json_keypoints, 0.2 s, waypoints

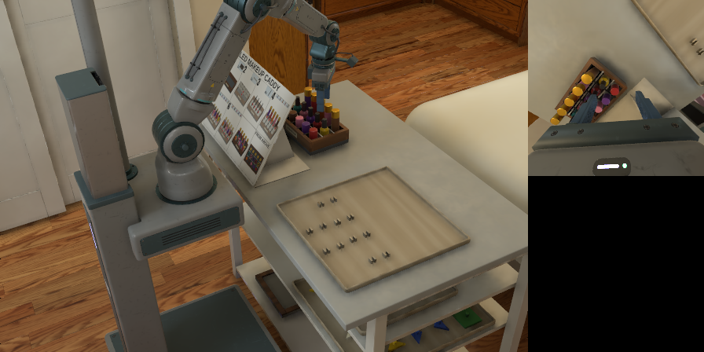R 556 140 185, -1 0 -100, -68 -74 0, 70. Camera -311 -1345 1161, 33 74 -59, 90 -44 -5
{"arm": {"points": [556.4, 140.0, 304.6, 586.3, 173.3, 184.5, 525.2, 107.1, 184.7]}}

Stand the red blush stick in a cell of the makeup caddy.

{"done": true}
